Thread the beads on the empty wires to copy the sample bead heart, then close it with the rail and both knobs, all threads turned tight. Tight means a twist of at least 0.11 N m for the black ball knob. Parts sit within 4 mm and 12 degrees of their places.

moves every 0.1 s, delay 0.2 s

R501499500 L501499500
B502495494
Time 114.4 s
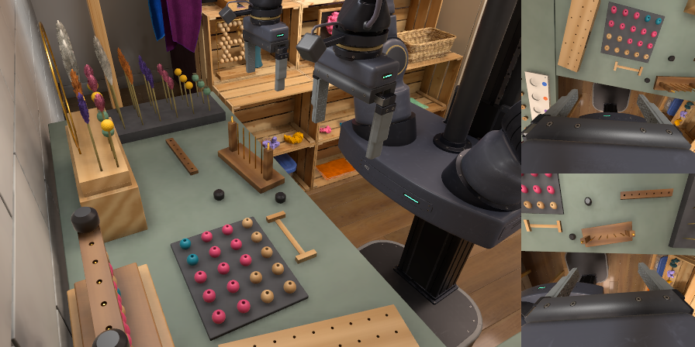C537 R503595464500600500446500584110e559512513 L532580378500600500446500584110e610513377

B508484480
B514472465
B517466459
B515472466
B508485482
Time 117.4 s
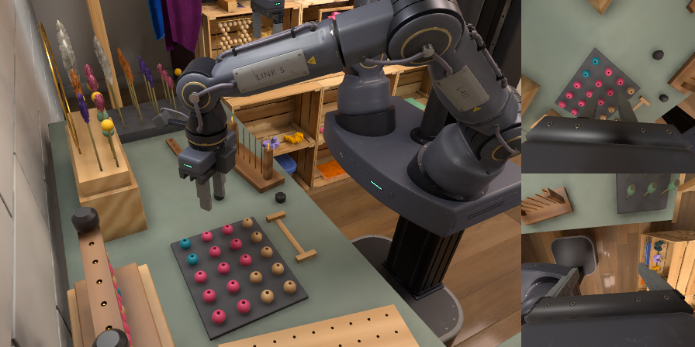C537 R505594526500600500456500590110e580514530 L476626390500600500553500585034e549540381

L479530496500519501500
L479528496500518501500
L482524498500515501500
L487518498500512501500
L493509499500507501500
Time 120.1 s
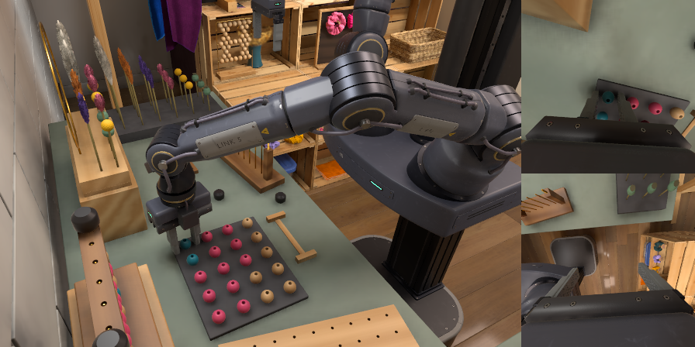C537 R505594526500600500456500590110e580514530 L463651388500600500581500558034e535563382

L501499500
hold
hold
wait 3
L501484500500500500493
L502470503
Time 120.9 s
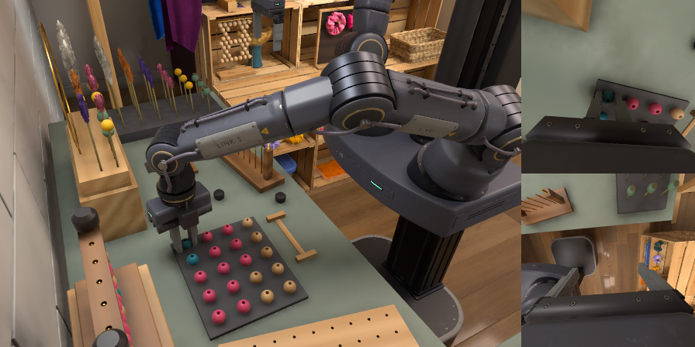C537 R505594526500600500456500590110e580514530 L463651388500600500581500558022e535563382

L506463517
L511468533
L514473546500500500504
L515481549
L516484552
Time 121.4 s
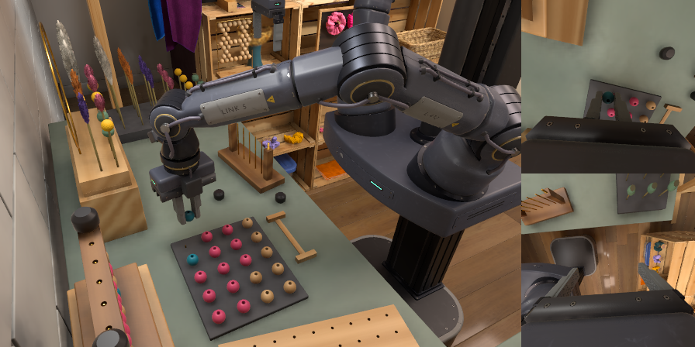C537 R505594526500600500456500590110e580514530 L466636400500600500581500558021e539551386

L517485552
L517485551
L516485553
L515485551
L517485553
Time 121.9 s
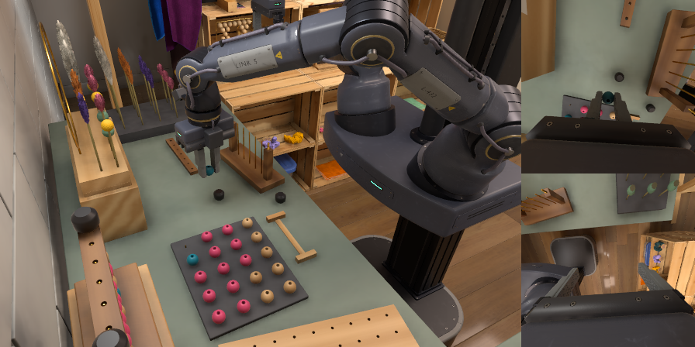C537 R505594526500600500456500590110e580514530 L474629427500600500581500559021e542543398

L517486551
L516486552
L516489552e501499526
L516492550
L514495544
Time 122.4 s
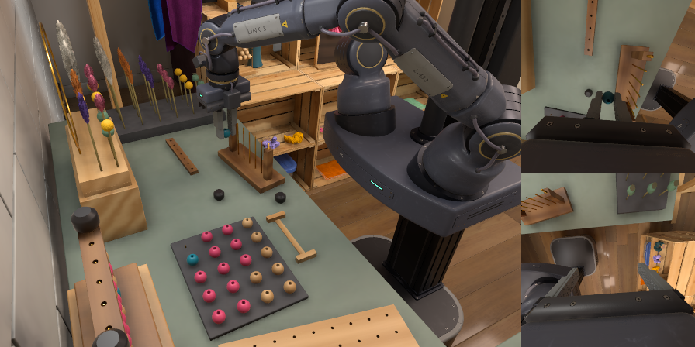C537 R505594526500600500456500590110e580514530 L482622455500600500581500558021e543539412

L511498534
L506500518
hold
hold
hold
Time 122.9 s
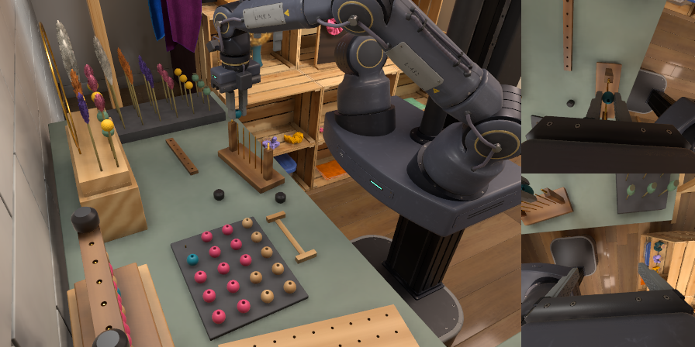C537 R505594526500600500456500590110e580514530 L486621469500600500581500559021e543540421

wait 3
L502505499
L502512498
L502518498
L502523499
L502531499
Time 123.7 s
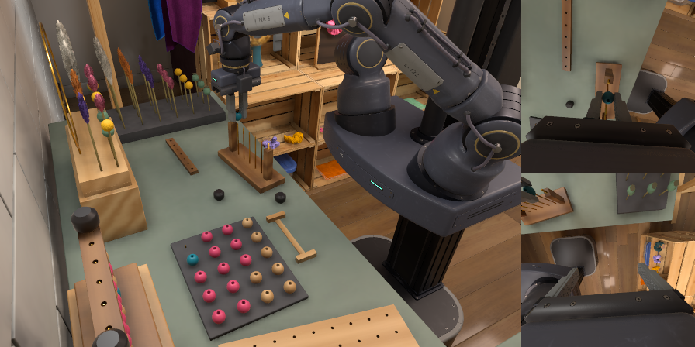C537 R505594526500600500456500590110e580514530 L486624469500600500581500558021e543541420

L501536499
L501536499
L501527500500500500513
L502515500
hold
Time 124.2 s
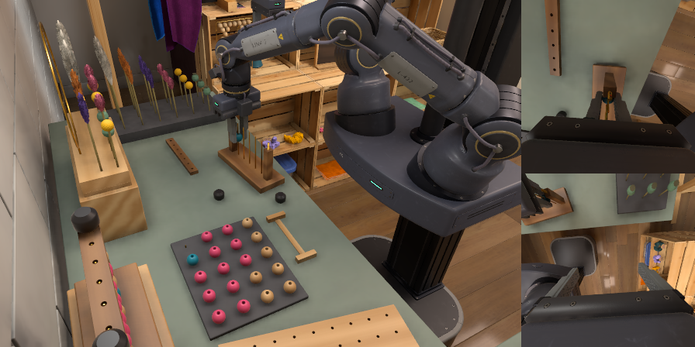C537 R505595526500600500456500590110e580514530 L486641469501600500581500558021e538548422

L501499499
hold
hold
hold
hold
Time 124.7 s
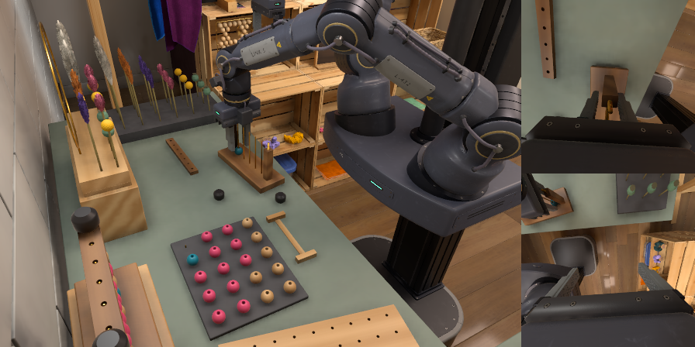C537 R505594526500600500456500590110e580514530 L486643469501600500581500558034e538548422

L503484497
L506467493
L508452490
L509448485
L508459471
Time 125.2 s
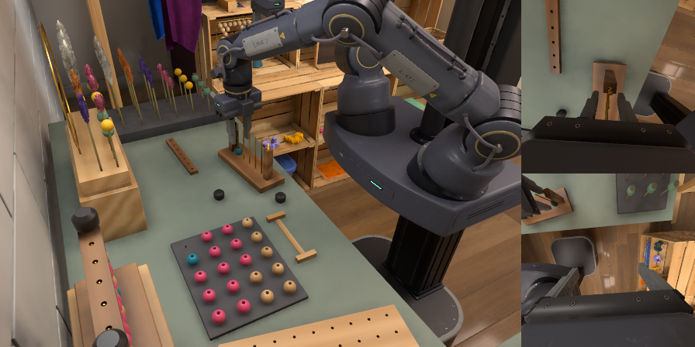C537 R505594526500600500456500590110e580514530 L488632466500600500581500558034e542542419

L507476456500500500500
L506492444
L505503442
L505514445
L505521447
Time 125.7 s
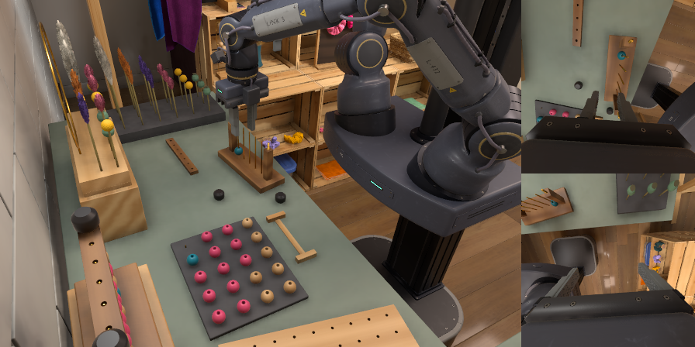C537 R505594526500600500456500590110e580514530 L491621444500600500581500558034e550532403

L505526447
L504529449
L504530450e500510471
L505529452
L505525458
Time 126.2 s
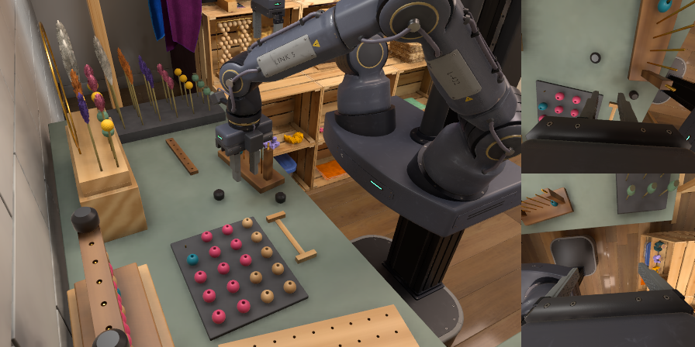C537 R505595526500600500456500590110e580514530 L493635417500600500581500558034e552534388

L503519467
L502511481
hold
hold
hold
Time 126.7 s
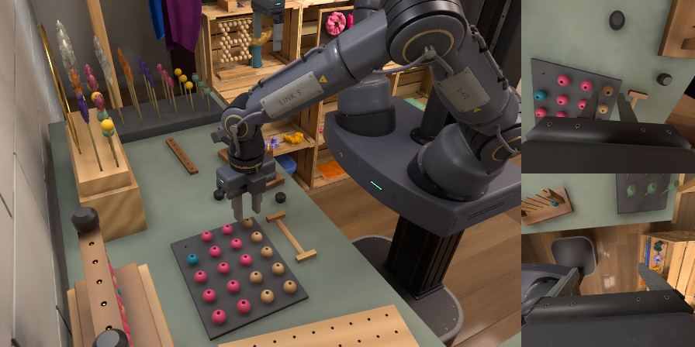C537 R505594526500600500456500590110e580514530 L494644403500600500581500558034e552537380

hold
L501507500
L501515500
L501518500
L500515500
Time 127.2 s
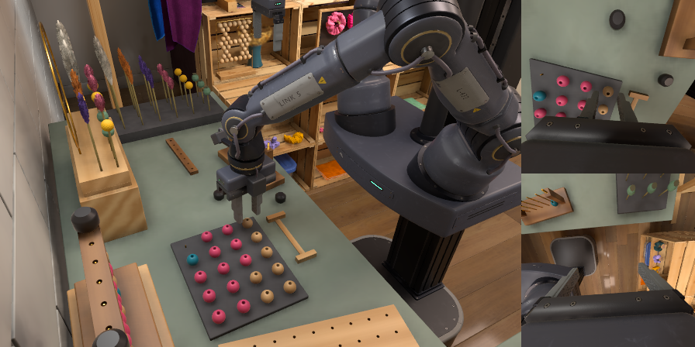C537 R505594526500600500456500590110e580514530 L494647403500600500581500558034e550539381

L501510500
hold
hold
L501499500500500501485
hold
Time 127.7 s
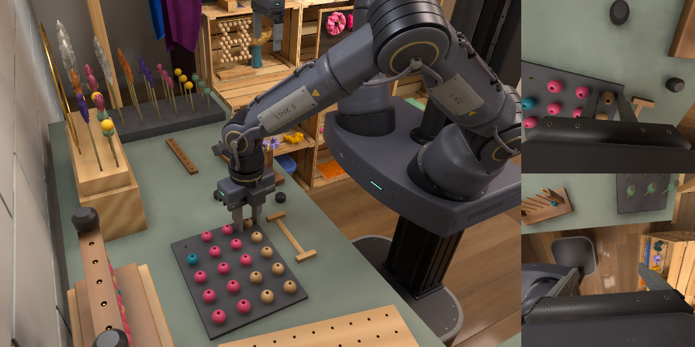C537 R505594526500600500456500590110e580514530 L494651403500600500581500558034e548541381

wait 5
L501499500500500500497
hold
hold
L501486499500500500493
L501472502
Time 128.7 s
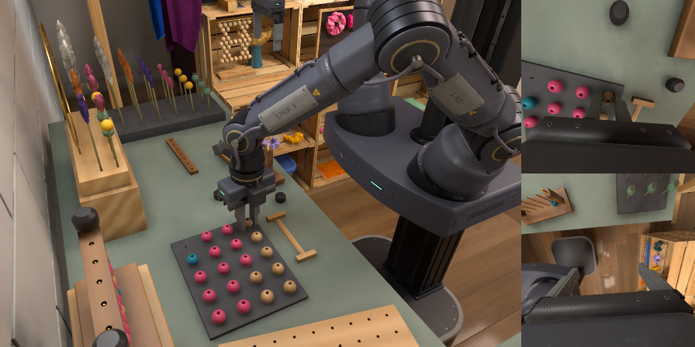C537 R505594526500600500456500590110e580514530 L494651403500600500581500558022e548541381

L499463514
L498463528
L496468539
L496474546
L496479547
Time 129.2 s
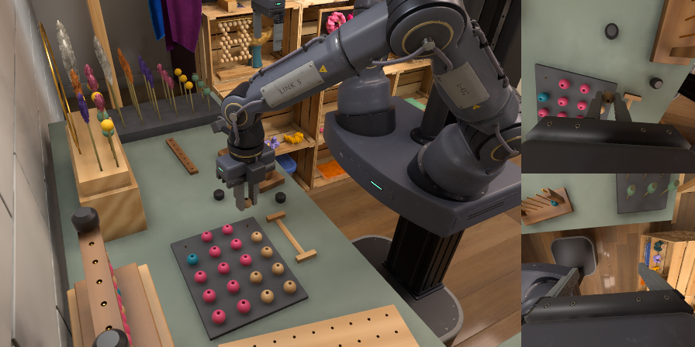C537 R505594526500600500456500590110e580514530 L493637411500600500581500558021e553534386

L496479549
L495479548
L495480548
L495483550
L496486551
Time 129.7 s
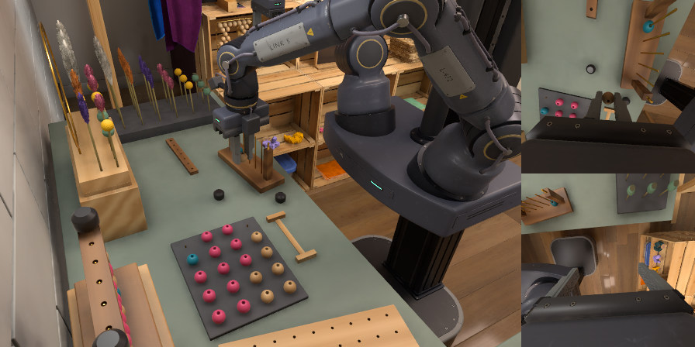C537 R505594526500600500456500590110e580514530 L490625436500600500581500558021e550533400

L496492552
L496496552
L496499543
L497499532
L499500516
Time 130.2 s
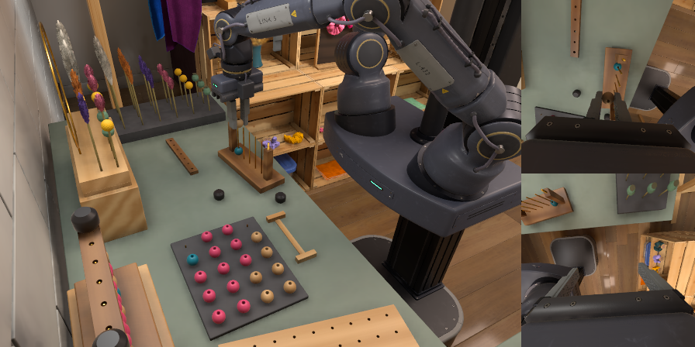C537 R505595526500600500456500590110e580514530 L487621463500600500581500558021e545538417

L501500506
hold
L501499499
L501500499
L501505499
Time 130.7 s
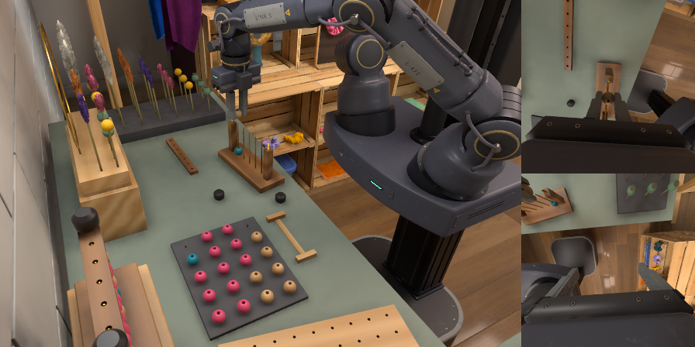C537 R505594526500600500456500590110e580514530 L486621469500600500581500558021e544540421

L501512499
L501518499
L501522499
L501529499
L502535499
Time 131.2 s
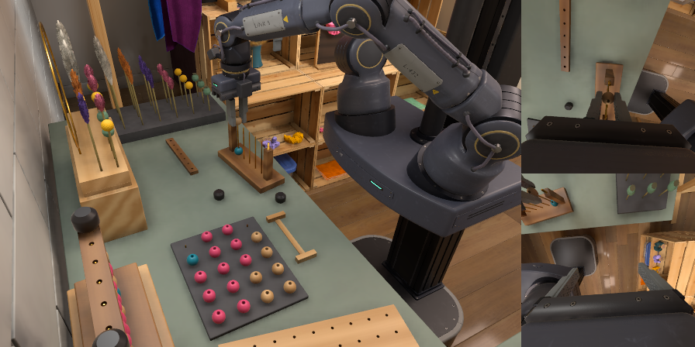C537 R505594526500600500456500590110e580514530 L486628469500600500581500558021e542542421

L502534500
L501526500500499500513
L501515499
hold
hold
